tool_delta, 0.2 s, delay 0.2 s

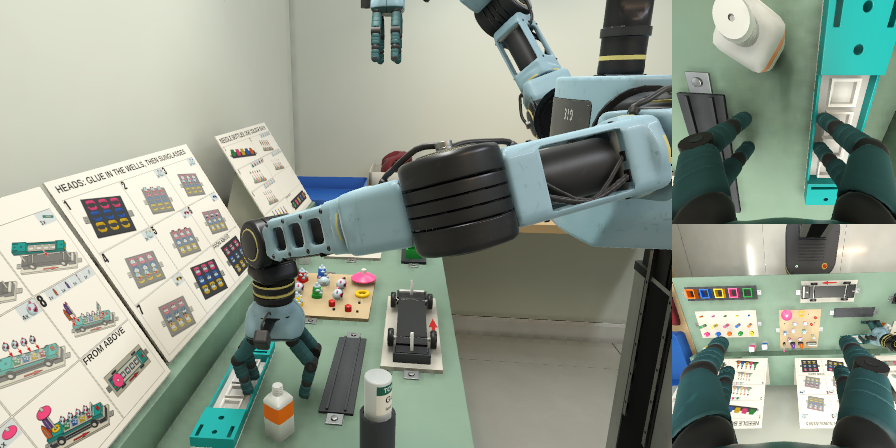R 104 -48 1047, 0 100 0, -16 0 -99, 112, tips 19 -66 131, 19 66 131, -19 66 131, -19 -66 131. L -92 428 635, 0 100 0, -99 0 10, 67, tips 19 41 131, 19 -41 131, -19 -42 131, -19 42 131. Base. Camera 450, 0 28 96, 100 1 0

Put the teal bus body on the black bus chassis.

R500500500 L500514481501500500501t500501501i500500500m500500500r500500500 B500500500
